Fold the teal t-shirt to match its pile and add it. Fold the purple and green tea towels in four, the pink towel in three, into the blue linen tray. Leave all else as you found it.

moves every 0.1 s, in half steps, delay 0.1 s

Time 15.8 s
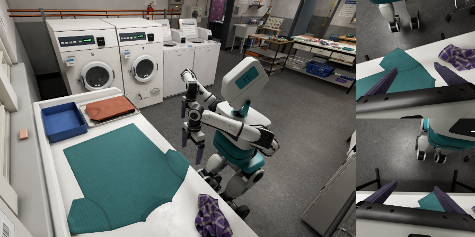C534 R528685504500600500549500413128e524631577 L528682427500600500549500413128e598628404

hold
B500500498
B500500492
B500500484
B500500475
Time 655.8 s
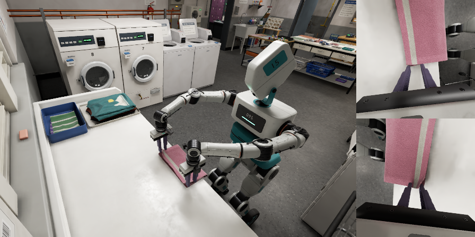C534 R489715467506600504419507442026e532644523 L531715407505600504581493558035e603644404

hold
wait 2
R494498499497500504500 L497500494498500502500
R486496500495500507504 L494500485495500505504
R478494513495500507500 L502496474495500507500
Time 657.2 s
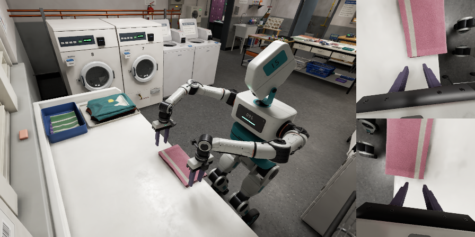C534 R486706473492600495419490442049e530635541 L535706403492600494581510557049e614634392

R521482511490500511503 L520484515492500513504e532468484
R525488512490500513500 L520488517492500513500
R527490512490500513504 L519488521490500513504
R531492510490500513500 L521490525490500513500
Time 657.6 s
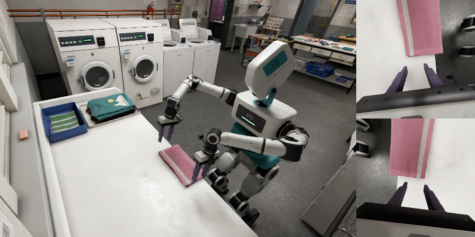C534 R490701476482598488420478444056e532632553 L540702406483598488580521556057e621627388

R533494511490500513504 L520492527490500513503
R535494511490500513500 L522494531490500513500
R539494511490500513504 L522494533490500515504
R541496510490500515500 L523496536492500515500
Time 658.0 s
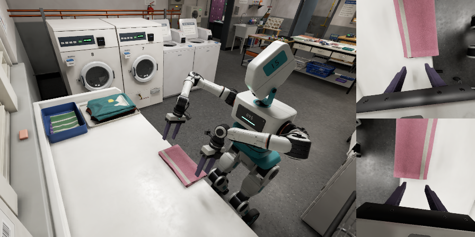C534 R498700478472594480423466446064e534631564 L544700412472594480577534554064e626622387

R541498508490500513500 L523496538492500513500
R535498507493500509500e511496526 L520498531493500509500
R527500506495500507500 L513500524495500507500
R514500504 L507502511497500504500
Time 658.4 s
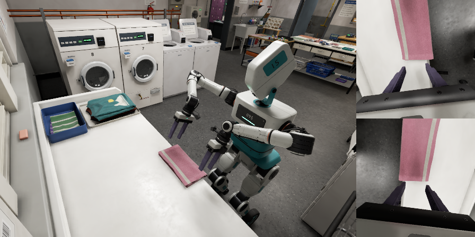C534 R506699480463589474427455449068e536631572 L549699420463589474573545552068e628618389

R504500501500500500503 L503500505500500500503
L500500500
L500500500500500500500
hold
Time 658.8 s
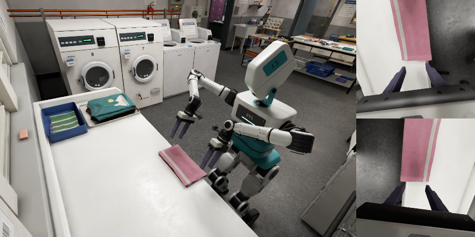C534 R508699481461588473428453449068e537631573 L550699421462588473572547551068e627618389

L500500500
hold
hold
R508506499498498502500 L501504510500502502500
R518510499494496501503 L503510521499502506503
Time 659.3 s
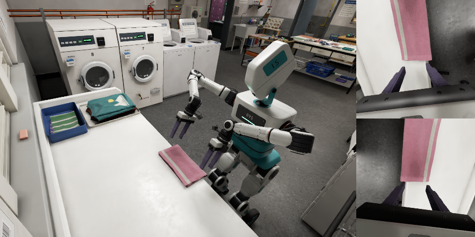C534 R508699480461588473428453449071e537631573 L550699421461588473572547551071e627618389

R527514498492496503500 L504516531501504510500
R531518494487496504506 L503518535500506512506
R531522492487494504500 L501522535500506512500
R527524492488494502500 L502522533500506512500
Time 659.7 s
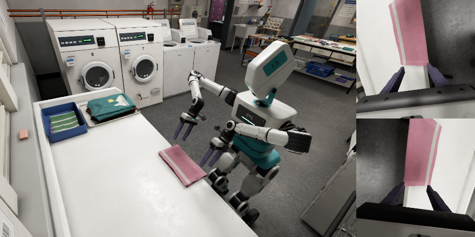C534 R514702480460585465431447451077e537633577 L551702428454585474570553549077e626618390

R523524491488494502500 L500524528500506514503e485506506
R519524493487494504505 L499524524502506514505e485510508
R515526494487494504500 L497524520502506514500
R513526494487494504503 L498526516500506512503
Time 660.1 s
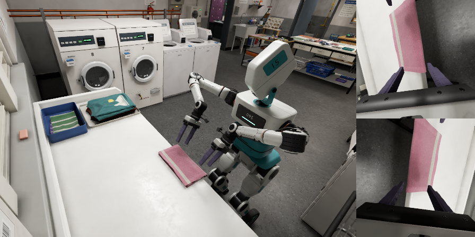C534 R518707478459581457434441453082e538638581 L550707433445580476566559546082e622620392

R509526493485494504500 L496526512500506512500
R507526495488494502504 L497528506500506512505
R501530496491496505500 L498530502498504512500
R497534494493498505505 L496534497497502510504
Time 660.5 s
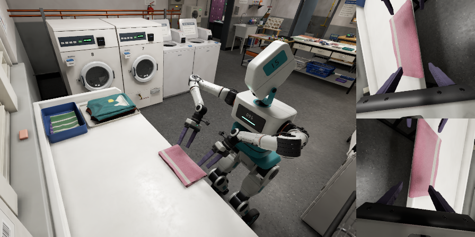C534 R520713477459575447438435456089e539644585 L550713436437575479563565543090e620625391

R491536493495500505500 L491536495497500508500
R487536492495500507504 L487536490495500505504
R483528490495500507500e493514491 L484526488495500505500e485520508
R481518489495500505500 L482518485497500506500
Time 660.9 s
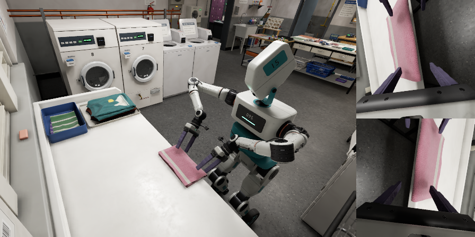C534 R519720475456570444442430458098e538650584 L548720435432570478559570541098e616632391

R476506483 L476508483
R469502477 L471502478
R469498477 L471498480
R476496483500500500489 L476496483500500500489
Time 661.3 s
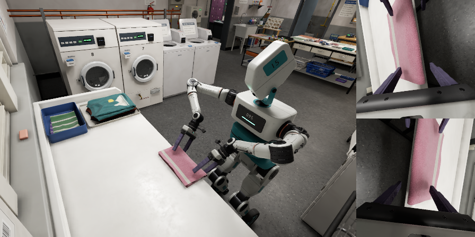C534 R513723471455568442443428460098e536651580 L542723430431568477557572540098e616634390

R487486492 L487486490
R498476500500500500476 L498476498500500500476
R505468505 L505468505e507474505
R509468505500500500471 L507468507500500500468e507472505
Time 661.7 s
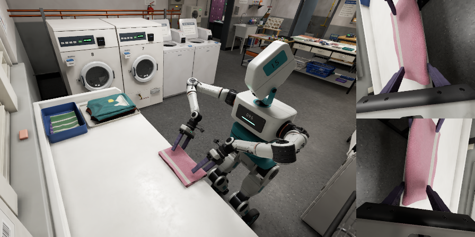C534 R510719470455568443443428460074e535649579 L540719429431568477557572540074e617633389

R511478508 L511478508
R511490508 L511490506
R507496505 L507496505
hold
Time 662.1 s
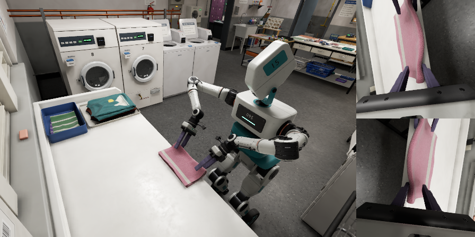C534 R513715471455568443443428460045e536647581 L542715430431568477557572540045e619629390

hold
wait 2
R500500500500500502489 L502502502500500502489
R500502500500500502460 L502504502500498502460
R502504500500500500460 L504506503498498500460
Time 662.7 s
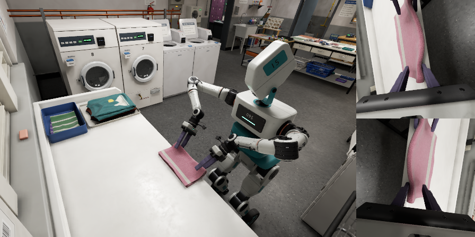C534 R513715471454568442444428460045e537647581 L542715431430568477557572540045e618629390

R504506503500500500460 L504506503500500500460
R506508503500500500469 L506508503500500500465
R505508505 L506508503
hold
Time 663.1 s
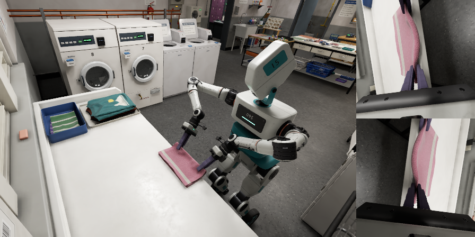C534 R514716472454568442444428460008e537648582 L543716431430568476556572540009e617630391

L502502502
hold
R500502500
hold
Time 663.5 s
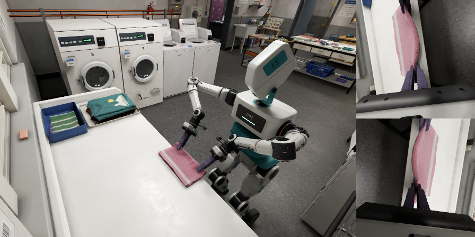C534 R514717472454568442444428460008e537648582 L543717432430568476556572540008e617630391

hold
hold
R496490497502500498500e499482496 L496490497502500498500
R495478495503500496500 L493478495503502496500
R491466493505500495500 L489466492505502493500
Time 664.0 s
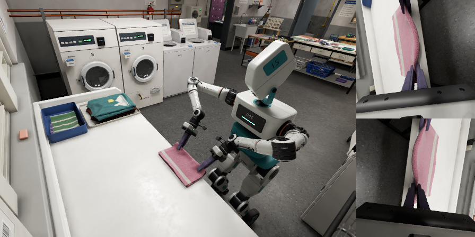C534 R514716472454568443443428460008e537647582 L543716431431568476556572540008e617630391

R487456490505500493500 L487458490505500491500
R483454490505500491500 L484454488507500491500e526464500
R482456487505500491500 L482454485507500493500e526464500
R478456483505500493500 L478454483505500493500
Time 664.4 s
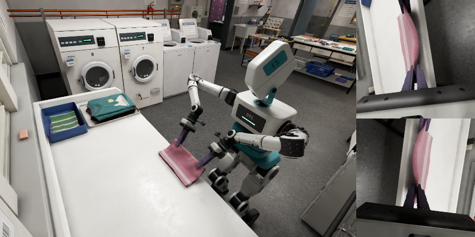C534 R511707470458572445440433457008e537641580 L540708429434573479561567543008e623623389

R474456482507500493500 L474456482505500493500
R472456482507500493500 L472458482505500493500
R474456482505500493500 L474458480505500493500
R476458485505500493500e500472474 L476456483505500493500
